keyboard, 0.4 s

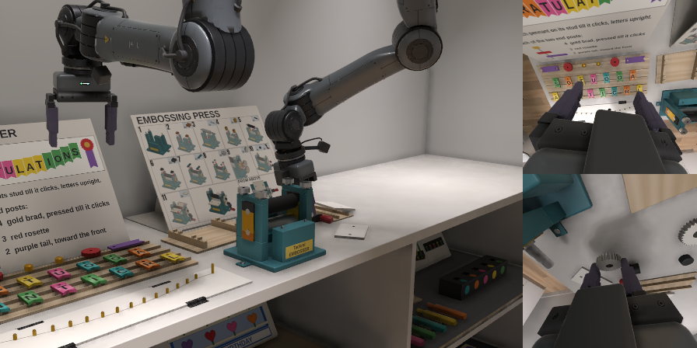R 100 362 1357, 23 97 6, -57 9 82, 39. L -337 160 1120, -7 99 7, 88 3 46, 94. Base. Camera 413, 0 20 98, 100 -1 0

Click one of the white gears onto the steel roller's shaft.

R> d51 r18 s38 k16 q6 j20 x10
